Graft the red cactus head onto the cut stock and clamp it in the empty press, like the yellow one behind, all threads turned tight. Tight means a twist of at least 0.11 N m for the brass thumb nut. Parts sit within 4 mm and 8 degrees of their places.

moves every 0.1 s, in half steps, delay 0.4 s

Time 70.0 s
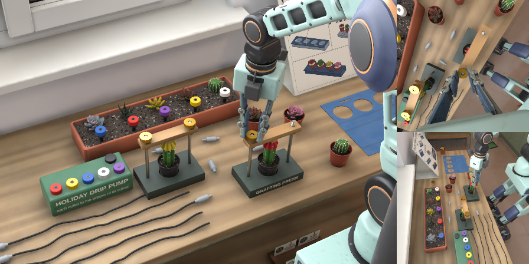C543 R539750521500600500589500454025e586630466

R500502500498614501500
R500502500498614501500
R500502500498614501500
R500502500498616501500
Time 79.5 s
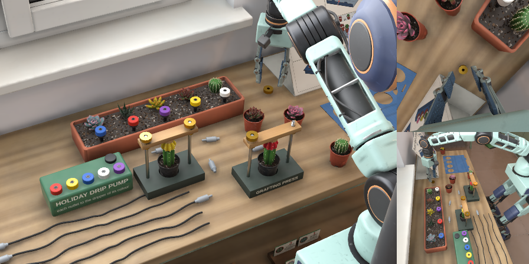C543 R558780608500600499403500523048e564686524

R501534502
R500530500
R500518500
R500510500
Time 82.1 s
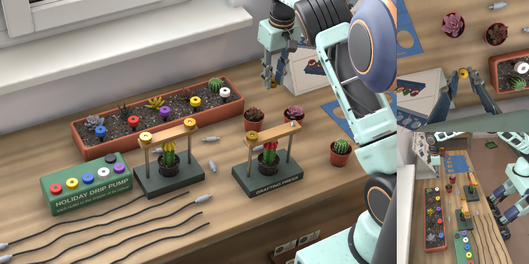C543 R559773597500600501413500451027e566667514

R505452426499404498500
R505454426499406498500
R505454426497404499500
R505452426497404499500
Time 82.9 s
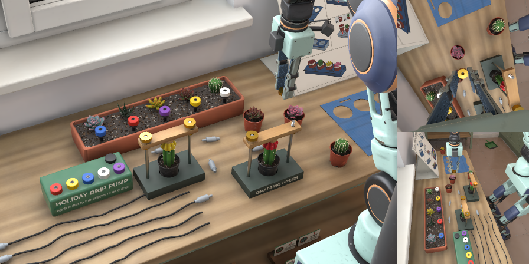C543 R561752562500600501545501411027e582639487

R504466433499414498500
R505476444497428499500
R501492463497452499500
R501504479498474501500
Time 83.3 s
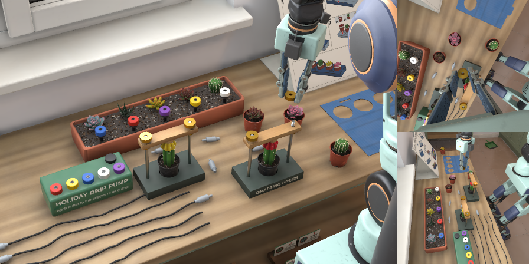C543 R562741546500600501593501463027e590631471

hold
R499502498500496500500
hold
hold
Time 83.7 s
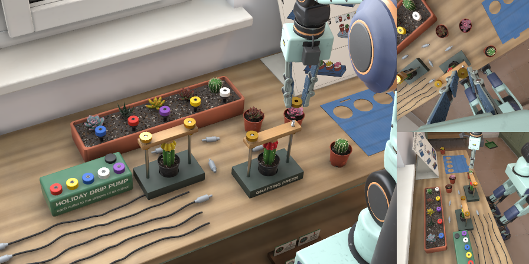C543 R563736534500600500599500515027e593628460

R502508504
R503520505
R501534506
R500542504
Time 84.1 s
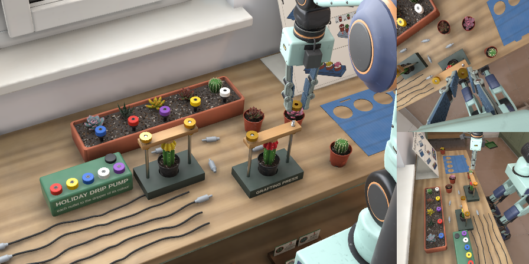C543 R563737532500600500598500521027e594628460

R501536502
R500524500
R500516500
R500514500
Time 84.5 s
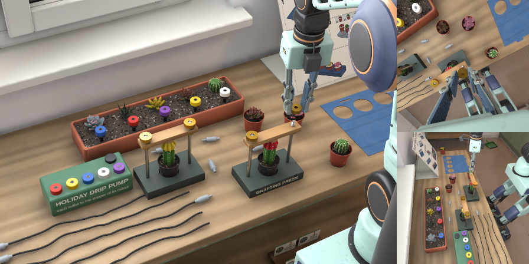C543 R564741533500600500598500520027e593629462

R500512500
R500510500
hold
R500502500500508500500
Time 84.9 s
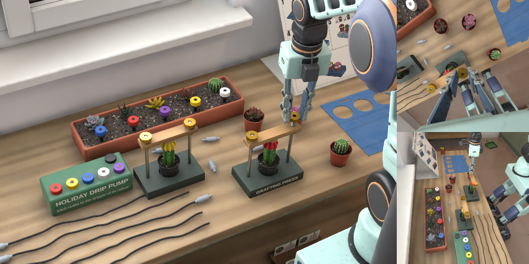C543 R564747534500600500598500520027e592629465

R500502500500544500500
R501502502498584501500
R501502502498602501500
R501502502500606500500
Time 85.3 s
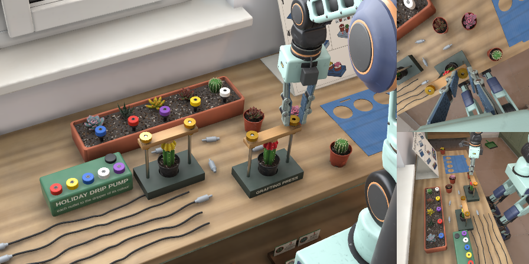C543 R564749534500600500598500520027e591629466

R502502499500606500500
R499500498498606501500
R499500498498604501500
R499500498500604500500
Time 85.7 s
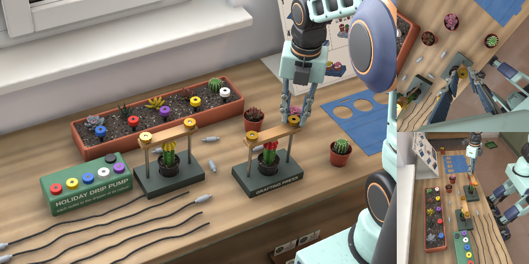C543 R564749534500600500595500470027e591630466

R500500500500604500490
R500500500499606503500
R500500500499606503500
R498500501498606501500
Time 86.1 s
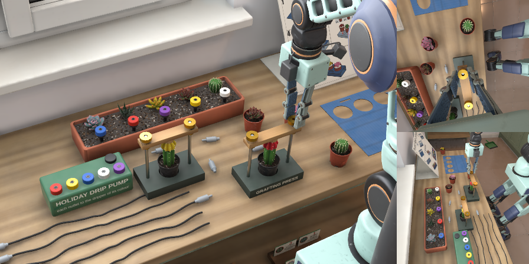C543 R564749534500600500554500416025e590629466

R498500501498606501500
R498500501499604503500
R499500503499604503500e489500497
R499500503499606503500
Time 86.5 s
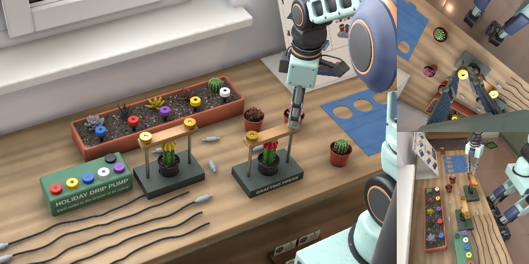C543 R564749533500600501470501405025e590629465

R501500502498606501500
R501500502498606501500
R501500502500606500500
R501500502500606500500
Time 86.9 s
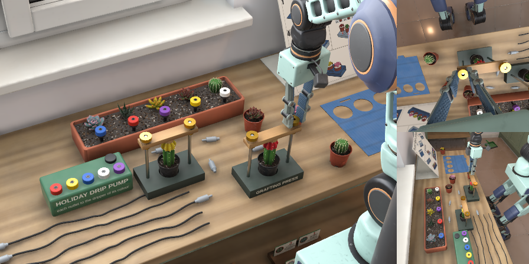C543 R564749533500600500411500454025e588630465

R502500504501606502500
R504500503501604502500
R503500501500604500500
R503500501500604500500
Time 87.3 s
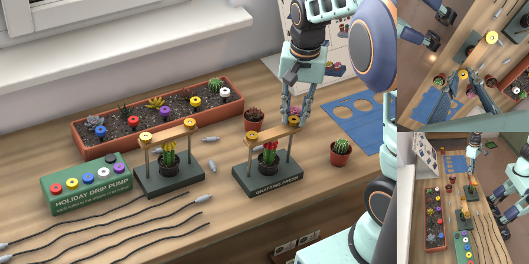C543 R563749533501600500405501530025e587630465

R503500501498608501500
R503500501498606501500
R503500501500606500500
R504500500500606500500
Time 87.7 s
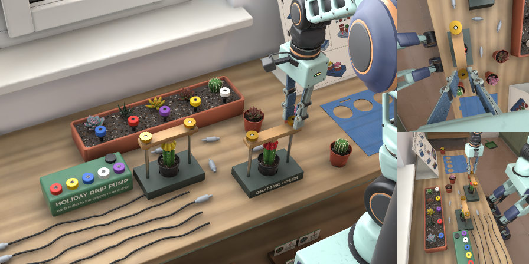C543 R563749533500600500453500588025e586630465

R504500500498604501500
R504500498498600501500
R502500499498576501500
R502500499498548501500
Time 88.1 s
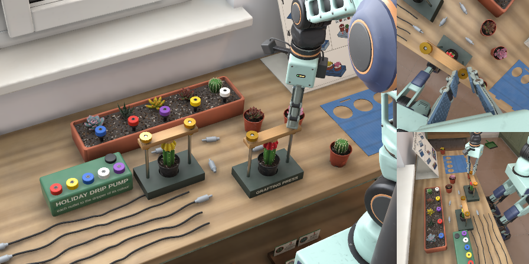C543 R563749534500600500521500598025e585630464

R502500499498536501500
R504500498498532501500e478502496
R503502496497532499500e451506487
R503502496497532499500e433512483
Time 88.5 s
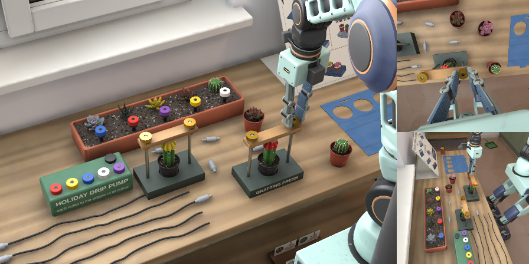C543 R563749534499600500584500554025e584630464

R501500497499524498500e443512484
hold
hold
hold
